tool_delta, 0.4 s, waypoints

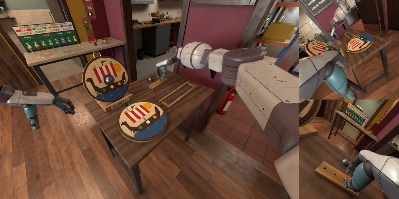R 97 496 878, 0 100 1, -72 0 70, 19, tips 21 38 153, 29 78 155, 6 77 154. L -439 412 345, 0 100 0, -77 0 -64, 119, tips 21 14 152, 30 -130 154, 6 -130 154. Base. Head -23 41. Camera 1383, 0 65 76, 100 0 0

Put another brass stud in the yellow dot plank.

R499499528499500499501t500500500i500500500m500500500 L500500500t500500500i500500500m500500500 B500500500 E500500
